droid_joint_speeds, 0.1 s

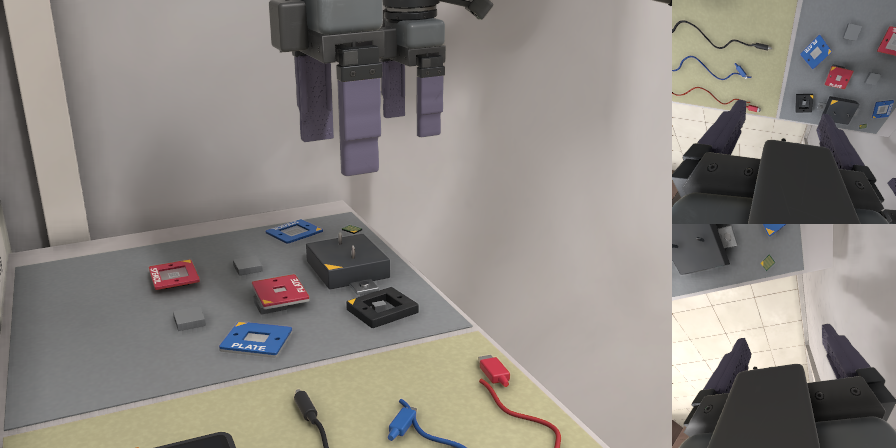R joints -25 15 -11 124 54 -100 -37, 261 -292 137, 0 0 -100, 0 -100 0, 94. L joints 17 -7 -33 90 11 -109 23, 463 5 208, 0 0 -100, 0 -100 0, 94. Torso joints 643. Camera 664 589 385, -30 -88 -38, -94 33 -4

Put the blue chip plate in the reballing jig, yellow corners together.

[0.19, 0.00, -0.15, -0.16, -0.10, 0.01, 0.04, 0.23, -0.08, 0.12, 0.09, 0.19, 0.05, -0.07, 0.03, 0.00, 0.000]
